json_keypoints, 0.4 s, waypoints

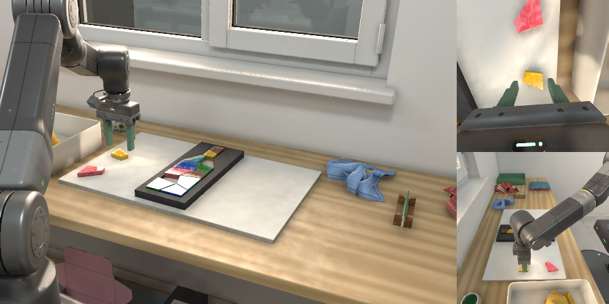R 668 285 53, 0 0 -100, -6 100 0, 59. Base. Camera -330 -565 605, 81 42 -41, 47 -88 3
{"arm": {"points": [667.1, 285.3, 172.7, 670.2, 246.0, 52.6, 665.1, 325.0, 52.7]}, "base": [0.0, 0.0, 0.000]}

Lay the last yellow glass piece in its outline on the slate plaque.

{"arm": {"points": [667.0, 285.2, 153.8, 669.9, 245.9, 33.7, 664.9, 324.9, 33.8]}}
